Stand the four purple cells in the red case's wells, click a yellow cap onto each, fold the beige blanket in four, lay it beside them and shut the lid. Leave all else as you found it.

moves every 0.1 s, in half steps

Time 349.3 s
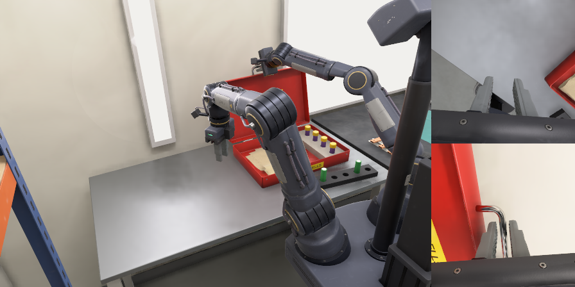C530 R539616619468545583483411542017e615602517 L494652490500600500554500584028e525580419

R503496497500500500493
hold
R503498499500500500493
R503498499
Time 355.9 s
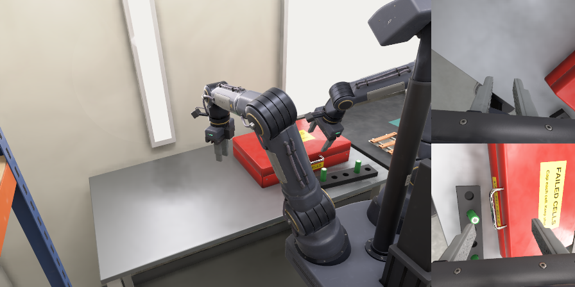C530 R581656514484590540466457584079e663577479 L494652490500600500554500584028e525580420

hold
hold
hold
hold
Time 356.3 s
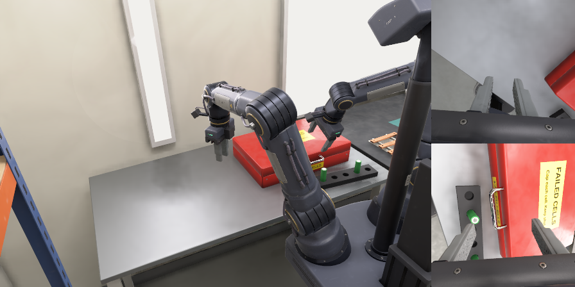C530 R581656514484590540467457584079e663577479 L494652490500600500554500584028e525580420

hold
hold
hold
hold
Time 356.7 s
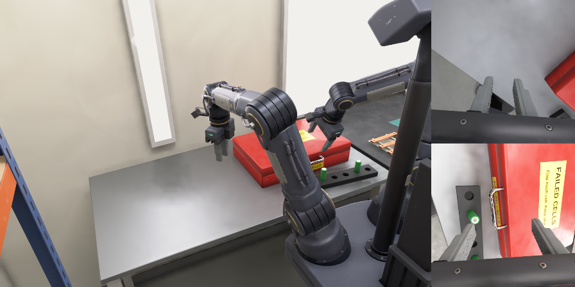C530 R581656514484590540467457584079e663577479 L494652490500600500554500584028e525580420

done
